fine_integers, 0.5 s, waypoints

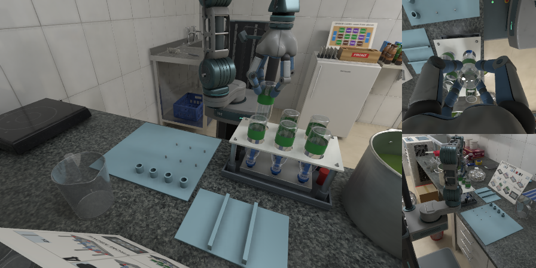R 371 185 277, 0 0 -100, -63 77 0, 44, tips 0 -32 157, 32 0 157, 0 31 157, -31 0 157. Base. Camera 978 218 484, -78 -32 -55, -38 92 1
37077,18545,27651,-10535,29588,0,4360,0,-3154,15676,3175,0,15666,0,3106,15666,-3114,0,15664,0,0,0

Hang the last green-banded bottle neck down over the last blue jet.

37015,18502,21933,-10529,29606,0,2889,0,-2754,15477,2475,-100,15466,0,2417,15415,-2514,-100,15464,-1,1,2
